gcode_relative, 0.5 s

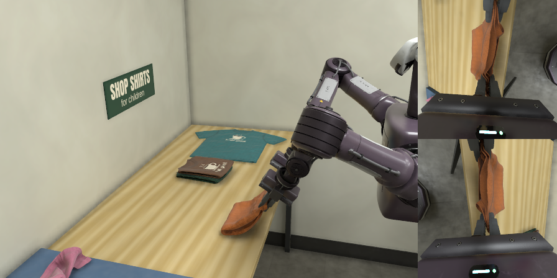R 469 -64 896, 51 19 -84, 85 3 53, 7. L 467 64 897, 52 -17 -84, -85 -1 -52, 7. Base. Camera 239 1164 1539, 32 -88 -35, -94 -33 -4

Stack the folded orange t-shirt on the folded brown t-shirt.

T1 G91 G1 X-4.4 Y0.1 Z39.8 A-0.4 B9.5 C0.1 S5.3
T2 G91 G1 X-3.7 Y0.2 Z40.6 A-0.3 B9.7 C-0.1 S4.9
